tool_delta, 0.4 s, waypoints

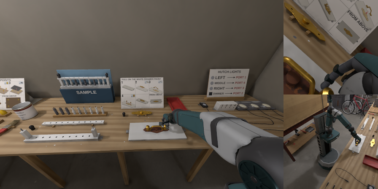R 171 548 466, 0 100 0, -1 0 100, 5, tips 4 33 124, 26 61 125, 6 44 70. Base. Head 12 31. Camera 1453, 0 52 86, 100 0 0

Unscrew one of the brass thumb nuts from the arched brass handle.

R500500500500500500501t494499500i505501500m500500499 B500500500
